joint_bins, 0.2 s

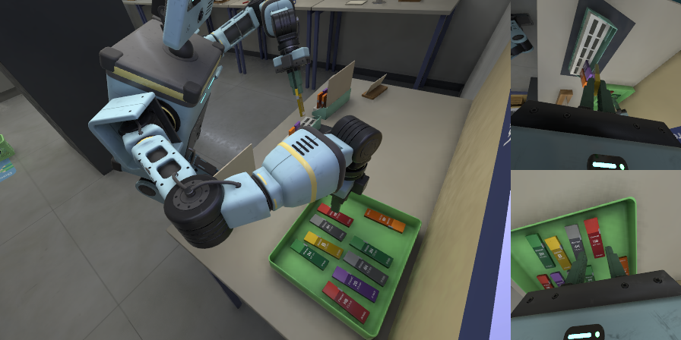R joints 125 51 -91 87 -86 92 -110, 567 -331 77, 0 2 -100, 55 83 1, 35. L joints 141 40 -94 117 103 -62 -33, 466 58 182, 20 -46 -87, 89 -27 35, 8. Torso joints 368. Base. Camera 459 -692 582, -18 67 -72, 98 11 -13

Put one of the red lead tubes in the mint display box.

128 127 127 128 127 130 128 81 124 121 120 133 110 130 125 13 128 128 128 128
